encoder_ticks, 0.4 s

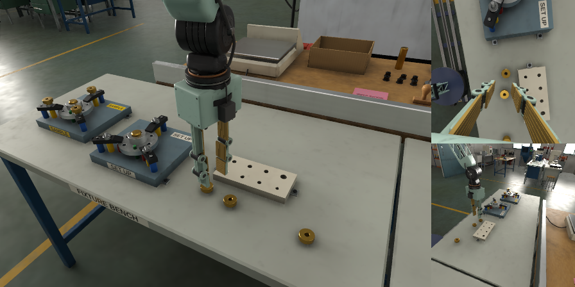R joints -8 40 108 2 32 -68, 759 105 95, 0 2 -100, 96 -27 -1, 50. Torso joints 159. Base. Camera 287 -204 579, 69 43 -58, 50 -86 -5
1960,2499,3281,2068,2413,1270,50,159,0,0,2048

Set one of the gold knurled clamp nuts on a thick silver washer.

1995,2524,3296,2042,2373,1102,50,159,0,0,2048
